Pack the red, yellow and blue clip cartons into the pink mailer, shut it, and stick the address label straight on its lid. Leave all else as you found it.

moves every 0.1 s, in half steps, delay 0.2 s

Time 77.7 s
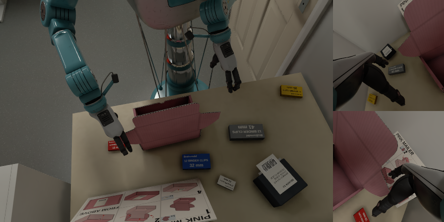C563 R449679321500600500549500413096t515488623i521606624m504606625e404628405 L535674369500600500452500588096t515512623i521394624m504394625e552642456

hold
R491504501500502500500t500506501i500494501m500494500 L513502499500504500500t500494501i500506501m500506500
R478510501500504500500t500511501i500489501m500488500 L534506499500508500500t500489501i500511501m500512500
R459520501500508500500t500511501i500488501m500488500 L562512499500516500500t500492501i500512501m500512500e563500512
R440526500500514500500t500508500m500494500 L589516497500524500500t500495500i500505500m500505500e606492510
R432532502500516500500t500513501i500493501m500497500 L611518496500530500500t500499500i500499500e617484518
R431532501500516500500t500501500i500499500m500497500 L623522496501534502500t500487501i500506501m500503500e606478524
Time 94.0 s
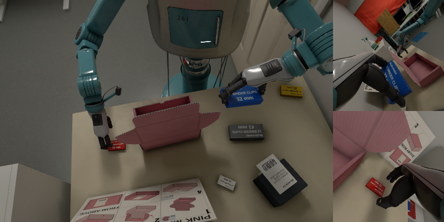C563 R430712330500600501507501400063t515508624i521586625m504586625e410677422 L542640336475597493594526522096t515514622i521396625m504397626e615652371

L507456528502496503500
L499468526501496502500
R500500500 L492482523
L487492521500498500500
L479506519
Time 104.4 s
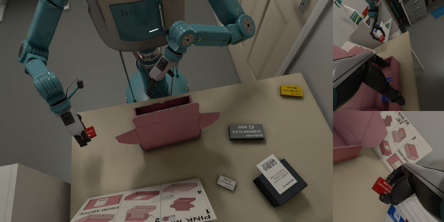C563 R409700331500600500541500409035t514521624i521570626m504571625e356673406 L480694378500600500574500568096t515512623i521398625m504393626e557675424

R546496512500504500500 L553502488501490497500t500488501i500513500m500511500
R573494518500504500500t502518496 L583504480502486496500t500489500i500505500m500511500
R593494525500506500500 L604504476504484495500t500495500i500504500m500505500
R608492530500508500500 L618504473503482494500t500497500m500504500
R615490530500508500500 L624504470503480494500t500495500i500505500m500501500
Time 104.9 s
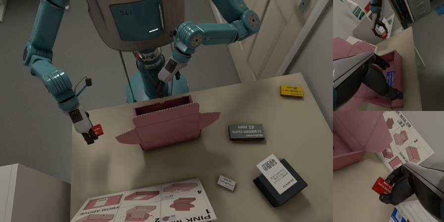C563 R421699334500600500538500408035t514521624i521570626m504571625e364677402 L493694375502600502568497573076t515498624i521407626m504407625e566671430

R618490531500508500500 L625504469505480493500t500499500i500501500m500501500
R616492532500508500500 L626504471505480493500m500501500
R616492532500508500500 L626506473503480494500t500501500
R616490532500508500500e593492476 L626508478500480493500m500501500
R616490532499508498500e578466464 L625510485500480493500
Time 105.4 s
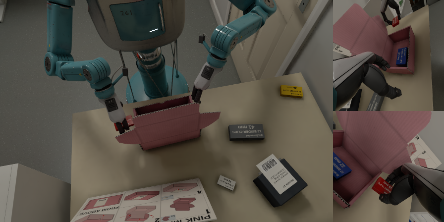C563 R451697342500600500531500405035t514521624i521570626m504571625e388680395 L526695367507600507554491584071t515496624i521411626m504409625e579663441

R610492531499508498500e577462469 L622512494499482494500
R602492529500508500500e584472486 L620516504497482495500
R589494525500506500500 L622518510497484495500
R564494518 L619522518495484496500
R539498512499502498500e530486496 L617524527495484496500
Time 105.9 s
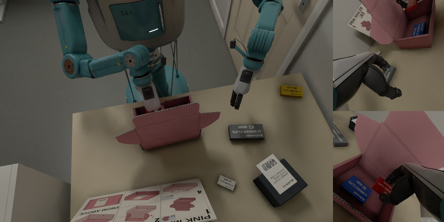C563 R478695349500600500524500403035t514521624i521570626m504571625e406674390 L556698365510599507540489591071t515496624i521411626m504410625e585657450

R516498504t503518496i500488497m500494499 L618526536493486495500
L617530543491488496500
L617532546491488496500
R500500500 L614532545491486496500
L607530544491488496500
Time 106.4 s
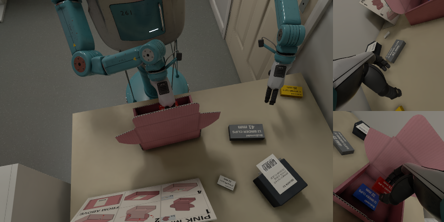C563 R488694352500600500522500402035t515521624i521570626m504571625e414672390 L591706374513599503526494596071t515496624i521411626m504410625e591644467

L592526539494490497500
L568520530496492498500
L542512517496494498500
L518504508
hold
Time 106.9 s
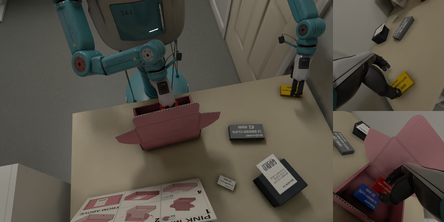C563 R488694352500600500522500403035t515521624i521570626m504571625e414672390 L615713383515599498517500599071t515496624i521411626m504410625e591640471

L500500500
hold
L500502500
R498516501501500502500 L497516499
R497538502 L497534499500502500500
R496564500 L498544501
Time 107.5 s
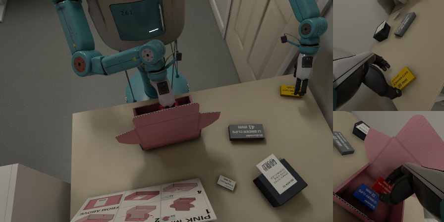C563 R488694352500600500522500403035t515521624i521570626m504571625e414672390 L616713384516599497516500599071t515496624i521411626m504410625e591641471

R497578499 L498548501
R498582501 L498542501
R501576502 L500532500
R500558500 L502518499
R500538500
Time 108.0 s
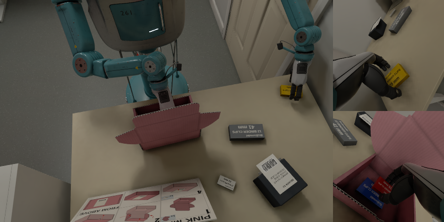C563 R487712352499600500522500403035t515521624i521570626m504571625e412679395 L616724384516599497517500599071t515496624i521411626m504410625e589650469

R498520501e496502500 L500500500
hold
hold
Rt501515497i499490497m501495499 Lt500498500i500501500m500502500
Rt500506499i500496499m500498499 Lt500492500i500507500m500507500
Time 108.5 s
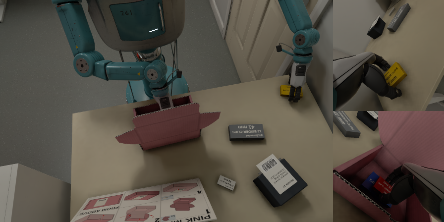C563 R487720352500600500522500403035t515521624i521570626m504571625e411680396 L616726384516599497517500599071t515496624i521411626m504410625e589650469

Rt500499500i500501500m500501500 Lt500488500i500511500m500512500
Rt500499500 Lt500488500i500511500m500512500
Rt500499500i500502500m500502500 Lt500489500i500512500m500512500
Rt500498500i500502500m500502500 Lt500491500i500505500m500505500
Rt500496500i500505500m500505500 Lt499500500i500501500m500500499
